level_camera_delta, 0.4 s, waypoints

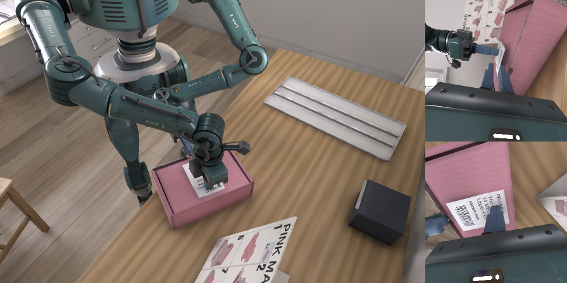R -9 655 430, -1 100 3, 44 3 -90, 0. L -61 644 540, 43 13 -89, -5 99 12, 12. Base. Camera 744, 0 75 66, 100 0 0

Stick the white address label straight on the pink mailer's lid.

R500509499500500500500 L543474538500500500500 B500500500
